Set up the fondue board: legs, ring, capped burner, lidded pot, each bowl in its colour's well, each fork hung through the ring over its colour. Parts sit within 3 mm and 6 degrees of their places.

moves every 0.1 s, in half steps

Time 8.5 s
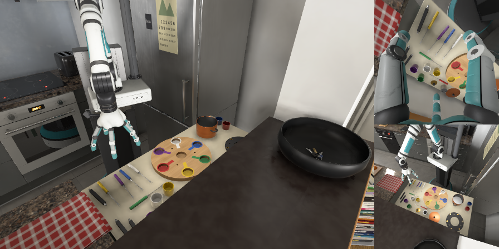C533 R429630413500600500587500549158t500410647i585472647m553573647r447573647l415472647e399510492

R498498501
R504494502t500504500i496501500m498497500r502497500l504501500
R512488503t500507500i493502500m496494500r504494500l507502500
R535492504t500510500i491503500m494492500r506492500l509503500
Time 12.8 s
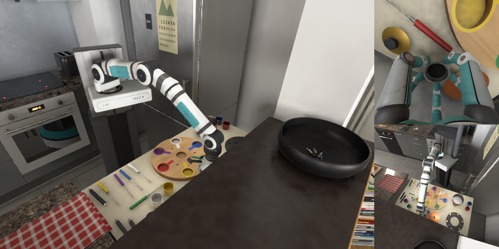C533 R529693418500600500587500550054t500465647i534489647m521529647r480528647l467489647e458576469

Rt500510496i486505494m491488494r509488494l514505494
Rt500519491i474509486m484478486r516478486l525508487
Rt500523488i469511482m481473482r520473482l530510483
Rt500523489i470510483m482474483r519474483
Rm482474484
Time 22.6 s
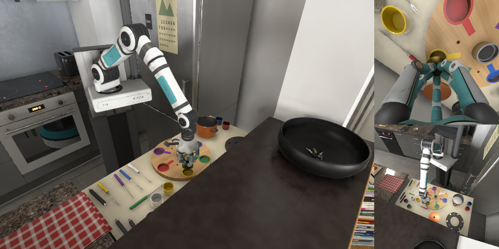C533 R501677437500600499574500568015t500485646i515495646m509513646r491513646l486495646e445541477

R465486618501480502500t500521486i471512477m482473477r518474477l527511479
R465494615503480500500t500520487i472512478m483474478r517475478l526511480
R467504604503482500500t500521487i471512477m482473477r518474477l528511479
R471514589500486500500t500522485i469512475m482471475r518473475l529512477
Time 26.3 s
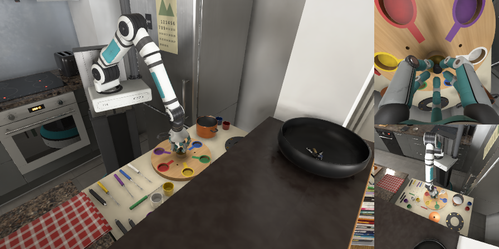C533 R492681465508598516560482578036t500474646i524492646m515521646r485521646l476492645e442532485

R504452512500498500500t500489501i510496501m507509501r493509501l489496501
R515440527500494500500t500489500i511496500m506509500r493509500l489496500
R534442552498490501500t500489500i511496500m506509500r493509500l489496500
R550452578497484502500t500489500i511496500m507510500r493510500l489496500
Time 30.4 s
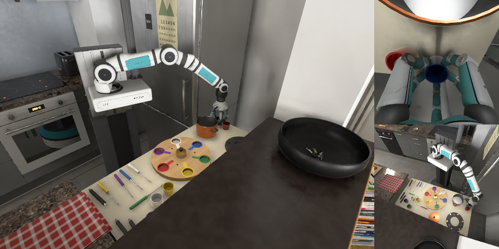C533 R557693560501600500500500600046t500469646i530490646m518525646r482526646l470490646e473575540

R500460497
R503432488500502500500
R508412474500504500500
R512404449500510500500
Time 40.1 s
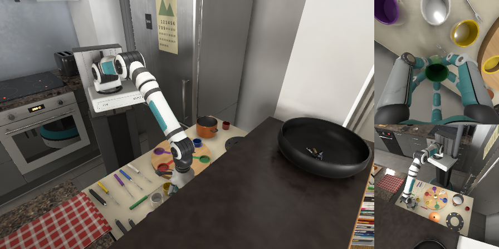C533 R499682394500600500582500558046t500469646i530489646m518525646r482525646l470490645e443562458

R543480615500484500500
R543484615500484500500
R544486614502484499500
R544492614503486500500i469513481m481472481l529512483
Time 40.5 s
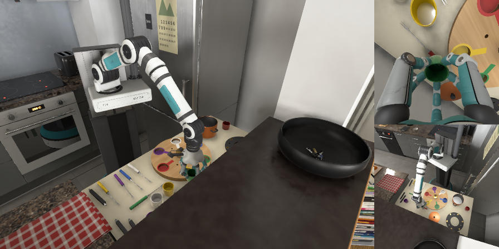C533 R509679420500600499574500567046t500469646i530489646m518525646r482525646l470490645e448551471

R544496614501486502500
R545500616500484500500
R544504614502484499500
R539514603502486499500
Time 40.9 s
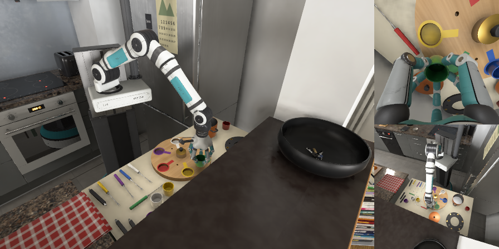C533 R520679445500600499566501575046t500469646i530490646m518525646r482525646l470490646e454548483

R533522588502488499500
R521524559502492499500
R509522528500496500500
R503512510r517473483
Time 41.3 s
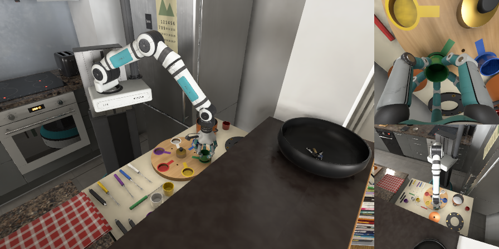C533 R525685459500600499561501579046t500469646i530490646m518525646r482525646l470490646e459550489

R498502504502500499500
hold
hold
hold
R497498500i469514481m482471481l529513483
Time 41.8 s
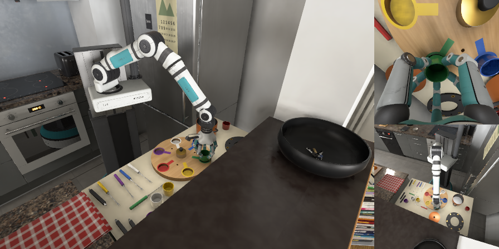C533 R526686459500600500561500580046t500469646i530490646m518525646r482525646l470490646e459551489

R499500498497500500500
R497508500
R497518500
R497520500
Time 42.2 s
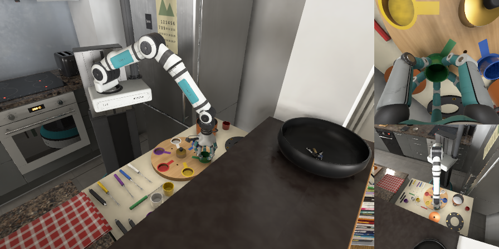C533 R526689459500600499561501580046t500469645i530490646m518525646r482525646l470490646e460552489

R497516500
R497508500
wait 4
Rt500511495i483508492m490484492r510485493l516507493
R498496501t500499500i499500500m500499500r500499500l501500500
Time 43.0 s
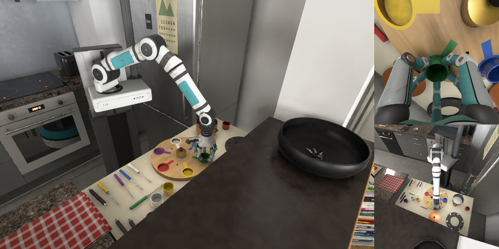C533 R526690459500600499561501580046t500469646i530490646m518525646r482526646l470490646e461554488

Ri501500500m500501500r499500500l499500500
hold
Rt500500499m500500499r500500499
Rt500499500i500500499l500500499
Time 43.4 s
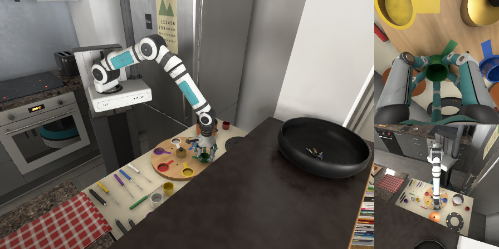C533 R526690459500600499561501579051t500467646i532489646m519527646r481527646l468489646e461554488

Rt500495500i504499500m503503500r497504500l496499500
R496496501t500490500i510497500m507508500r494508500l491497500
R496482501t500488500i512497500m508511500r492510500l488496500
R496466498t500489500i511497500m507510500r493509500l489497500
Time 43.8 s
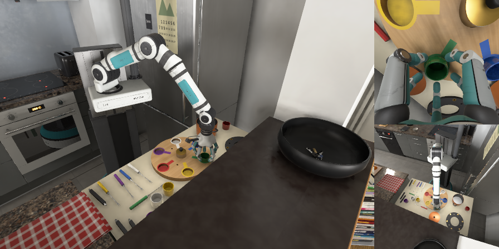C533 R526688459500600499561501580072t500456646i542486646m526536646r475535646l459486646e460553488

R488454491500504500500t500494501
R477446479500508500500
R456450453500518500500m501501500
R435460429500526500500t500499500
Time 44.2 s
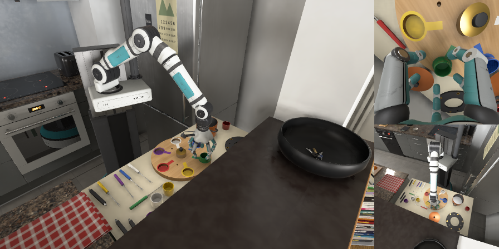C533 R519678451500600499568501573081t500452647i546485646m529540646r472539646l454485646e454545487

R421474414500530500500
R418482409500534500500l499500501
R417490407500534500500
R417498407501534502500
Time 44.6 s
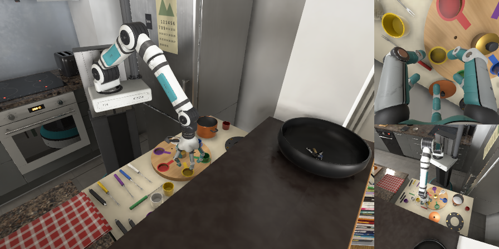C533 R501675431500600499585500553082t500451647i546485646m529540646r472539646l453485647e445540478

R418504409500534500500
R419512411500534500500
R425522419500530500500
R436530430500524500500
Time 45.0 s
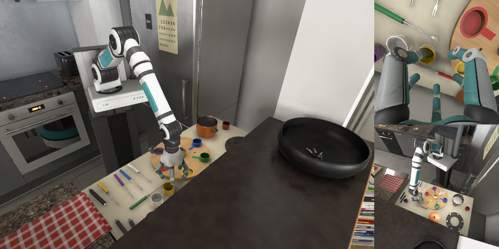C533 R484679412500600500595499531082t500451647i546485646m529540646r472539646l453485647e437543467

R458530456498516501500
R480526480498508501500
R494514495
hold
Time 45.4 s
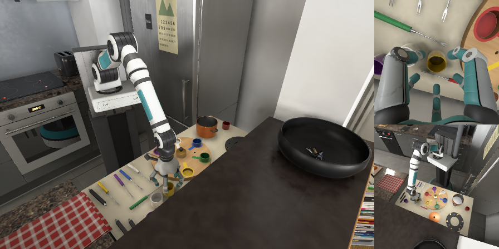C533 R480684407500600500597500526082t500451647i546485646m529540646r472539646l453485647e436547462

hold
hold
hold
R496510501500502500500t500503500i497501500m498497500r502498500l504501499
R496524501t500507500i494502500m496495500r504495500l507502499
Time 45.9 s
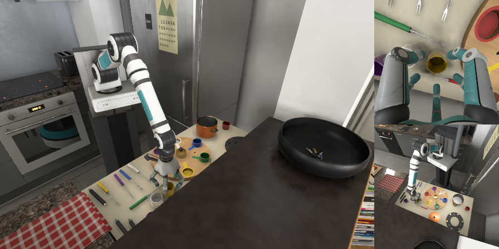C533 R480685407500600500597500525079t500452647i545485646m528538646r472538646l455486646e436547461

R496536501t500510500i491503500m494492500r505492501l510503500
R497538500t500511500i489503500m493491500r506491500l511503500
R497528500499500498500t500511500i489504500m493490500r506491500l511503500
R497514502t500511500i489504500m493490500r507491500l511503500
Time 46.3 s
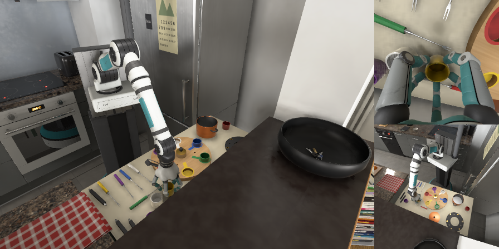C533 R480693407500600500597500525054t500466647i533489647m520528647r479528646l467489646e437552459

R497504502t500503499i497501499m498497499r502497499l503501499
Rt500509496i488504495m492489494r508489495l512504495
Rt500518491i476507487m485479486r515480487l524508487
Rt500523488i470509482m481474482r519475482l530510482
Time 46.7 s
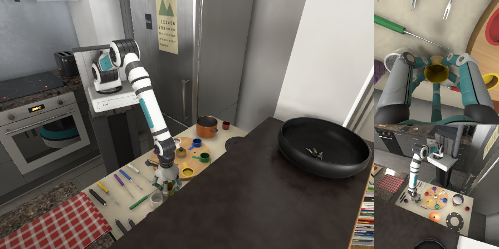C533 R480693407500600500597500525047t500468646i530490645m519526645r481525645l471490645e438553459

Ri471509484
R498496501r518476484l528509484
R498482501
R503466508
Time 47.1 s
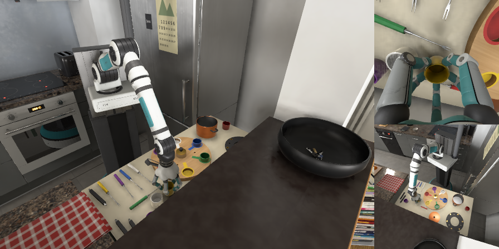C533 R480691407500600500597500525047t500469645i530491645m519526645r481525645l471490645e437552459

R521452529500494500500
R541444552500488500500
R560452575500486500500
R570468588500484500500
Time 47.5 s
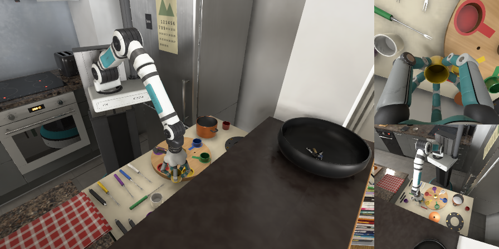C533 R491681420500600499594500534047t500469645i530491645m519526645r481525645l471490645e440544468

R569492586502482499500
R560510575502484499500
R537522550500490500500
R515524524
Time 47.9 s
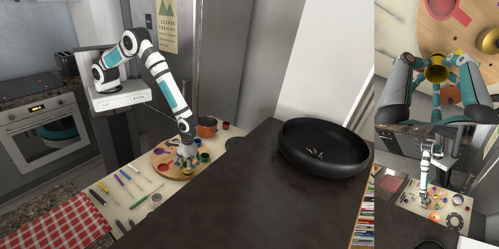C533 R502684434500600499590501543047t500469645i530491645m519526645r481525645l471490645e447545475

R502514506502498499500
Ri471508484r519477484
R497498500
hold
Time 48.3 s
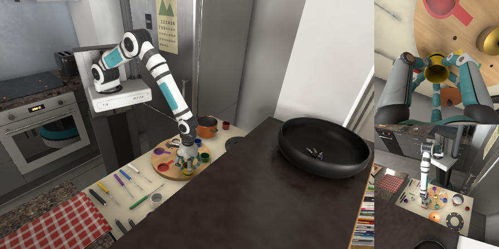C533 R503686434500600500590500543047t500469645i530491645m519526645r481525645l471491645e448546475

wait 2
R497500502
R497506502
R498516501
R498520501
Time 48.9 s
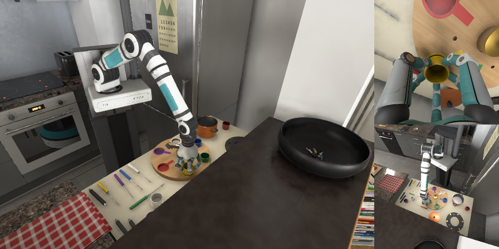C533 R503688435500600500590500543047t500469645i530491645m519526645r481525645l471491645e449548475

R498520501
R498516501
R497508500
hold
